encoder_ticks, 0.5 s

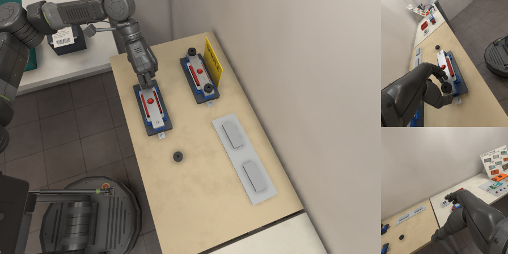R joints 118 78 -54 137 -91 77 -71, 385 -201 1164, 39 70 -60, 89 -44 7, 96, tips 15 -12 123, 21 106 124, 4 106 125, -13 107 122, -28 104 102. L joints 80 90 -62 91 123 -83 -64, 403 464 914, 0 0 -100, -41 91 0, 42, tips 15 -18 124, 24 -75 125, 6 -75 125, -10 -41 64, -21 -40 58. Torso joints 185. Camera 525 40 1525, 5 37 -93, 100 -6 3
3393,2938,1436,3609,1010,2924,1240,96,15,-12,123,21,106,124,4,106,125,-13,107,122,-28,104,102,2960,3071,1348,3084,3452,1103,1320,42,15,-18,124,24,-75,125,6,-75,125,-10,-41,64,-21,-40,58,185

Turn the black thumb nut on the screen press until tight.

3393,2938,1436,3609,1011,2924,1240,96,15,-12,123,21,106,124,4,106,125,-13,107,122,-28,104,102,2954,3092,1346,3110,3444,1147,1375,42,15,-19,124,24,-76,125,7,-75,125,-10,-40,66,-21,-40,59,185
